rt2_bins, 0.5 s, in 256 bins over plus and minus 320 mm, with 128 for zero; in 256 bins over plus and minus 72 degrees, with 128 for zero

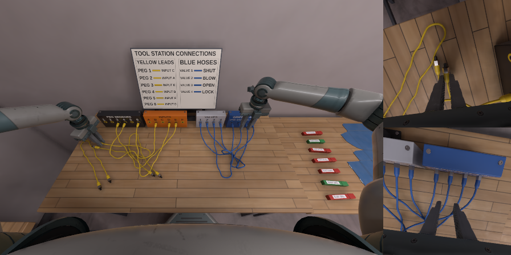R 585 -297 117, 0 0 -100, 0 -100 0, 30. L 538 530 33, 0 0 -100, 99 -16 0, 12. Base. Head 0 52. Camera 132 1 703, 61 0 -79, 0 -100 0

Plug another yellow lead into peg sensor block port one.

0 128 128 128 128 128 128 195 124 112 180 134 127 107 255 128 128 128 128 128
